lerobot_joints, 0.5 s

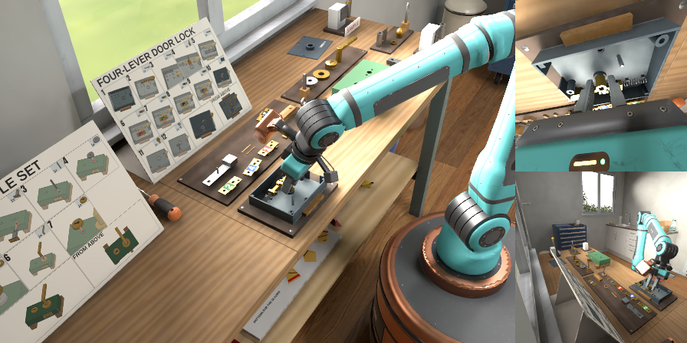R joints -63 -8 117 -18 59 60, 364 453 889, 34 7 -94, -18 98 0, 26. Camera -285 1117 1737, 57 -50 -65, -69 -72 -5
{"j1.pos": -62.6, "j2.pos": -8.3, "j3.pos": 117.2, "j4.pos": -18.3, "j5.pos": 59.5, "j6.pos": 59.8, "grip.pos": 23}

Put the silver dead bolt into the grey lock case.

{"j1.pos": -61.3, "j2.pos": -8.3, "j3.pos": 114.4, "j4.pos": -17.7, "j5.pos": 61.0, "j6.pos": 57.7, "grip.pos": 23}
